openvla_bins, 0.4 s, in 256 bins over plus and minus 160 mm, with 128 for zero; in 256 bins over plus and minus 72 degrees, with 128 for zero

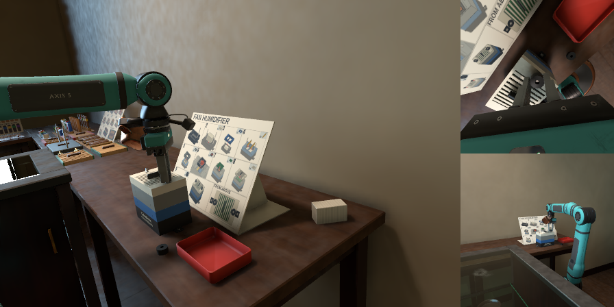R -170 58 795, 10 96 27, 2 27 -96, 26. Camera 407, -10 -96 -27

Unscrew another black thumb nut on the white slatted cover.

128 128 128 133 176 142 95
